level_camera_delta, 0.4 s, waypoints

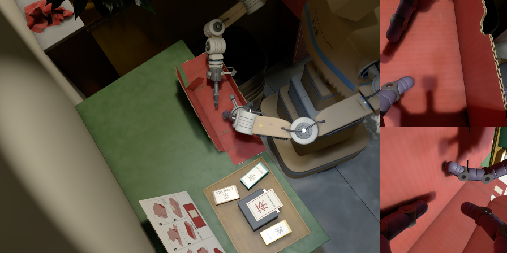R -123 1653 698, -6 58 -81, 10 -81 -58, 40, tips 0 -28 145, 0 29 147. L -38 1666 672, -12 82 57, 92 -13 38, 76, tips 0 48 146, 0 -45 146. Base. Camera 2549, -13 93 33, 99 14 0

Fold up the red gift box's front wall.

R502512503501500499529t500471502i500500500 L501510500500500499499t500497501i500497501 B500500500
